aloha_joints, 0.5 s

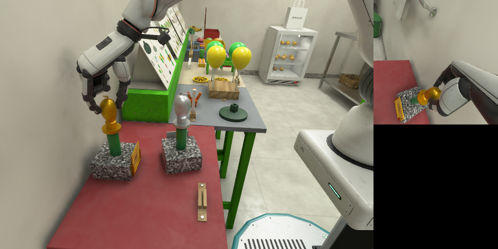R joints 15 30 85 25 46 -86, 758 -92 232, 7 -11 -99, 84 55 0, 19, tips 20 38 176, 22 95 178, 9 62 92, -14 58 82, -30 58 75. Torso joints 536. Base. Camera 553 452 506, -3 -85 -52, -100 1 4
[0.262, 0.521, 1.489, 0.429, 0.801, -1.503, 0.14, 0.020, 0.038, 0.176, 0.022, 0.095, 0.178, 0.009, 0.062, 0.092, -0.014, 0.058, 0.082, -0.030, 0.058, 0.075, 0.536, 0.000, 0.000, 0.000]

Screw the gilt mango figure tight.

[0.175, 0.444, 1.612, 0.079, 0.499, -0.661, 0.03, 0.023, 0.055, 0.172, 0.024, 0.076, 0.173, 0.009, 0.063, 0.090, -0.015, 0.060, 0.080, -0.030, 0.059, 0.073, 0.536, 0.000, 0.000, 0.000]
